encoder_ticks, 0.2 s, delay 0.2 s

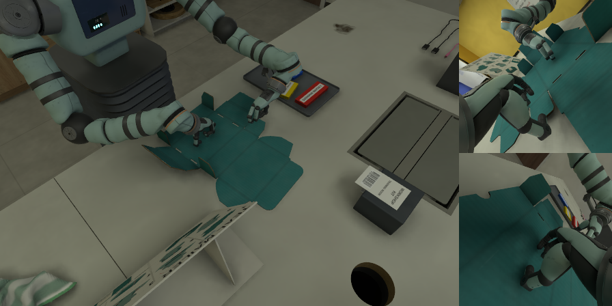R joints 41 15 -30 87 81 -91 -23, 478 -8 749, 9 -1 -100, 1 100 -1, 23, tips 13 14 90, 14 63 90, 5 37 61. L joints 50 23 -8 55 110 -104 -50, 569 149 772, 0 -25 -97, 0 97 -25, 28, tips 13 -11 91, 13 -67 92, 5 -37 62. Torso joints 208. Base. Camera 953 -413 1470, -41 45 -79, 76 65 -3
2513,2223,1709,3039,2966,1009,1787,23,13,14,90,14,63,90,5,37,61,2618,2308,1952,2678,3302,866,1477,28,13,-11,91,13,-67,92,5,-37,62,208,0,0,2048

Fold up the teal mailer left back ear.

2506,2216,1711,3018,2959,1028,1758,27,13,13,91,13,66,91,5,37,61,2624,2289,1949,2639,3274,891,1440,28,13,-12,90,13,-66,91,5,-37,62,207,0,0,2048
